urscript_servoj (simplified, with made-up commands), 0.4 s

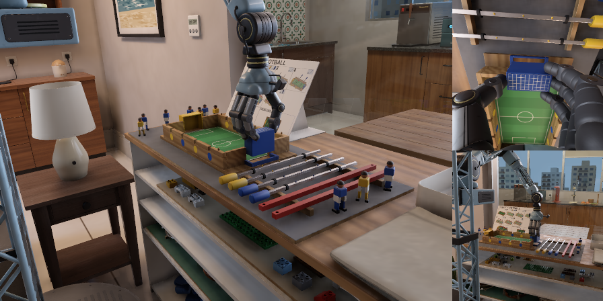R joints -10 63 -38 111 73 35 96, 630 -213 119, 0 -1 -100, -100 -7 1, 76, tips 0 -48 176, 30 37 177, 0 51 178, -30 38 177. Torso joints 731. Base. Camera 53 -1098 420, 44 84 -32, 88 -48 -6
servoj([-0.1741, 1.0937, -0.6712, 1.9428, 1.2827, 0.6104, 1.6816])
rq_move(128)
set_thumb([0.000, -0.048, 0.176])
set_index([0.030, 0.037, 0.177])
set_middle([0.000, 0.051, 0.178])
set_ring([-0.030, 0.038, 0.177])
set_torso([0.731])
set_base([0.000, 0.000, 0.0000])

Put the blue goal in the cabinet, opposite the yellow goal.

servoj([-0.1670, 1.1025, -0.6604, 1.9391, 1.2942, 0.6007, 1.6729])
rq_move(153)
set_thumb([0.000, -0.040, 0.175])
set_index([0.030, 0.038, 0.178])
set_middle([0.000, 0.038, 0.177])
set_base([0.000, 0.000, 0.0001])
